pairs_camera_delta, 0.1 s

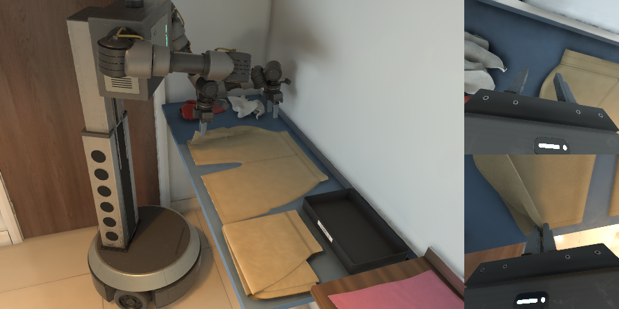R -126 -92 1631, -13 84 53, 31 54 -78, 8. L 191 -199 1819, 4 81 59, 35 54 -77, 52. Base. Camera 924, 5 -83 -56

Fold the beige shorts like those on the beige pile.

R: position x=+0 y=+0 z=+0 grip=-3 | L: position x=+12 y=+20 z=-15 rotation rx=-0.6 ry=-0.4 rz=+1.5 | base forward=+0 left=+0 turn_left=+0.0
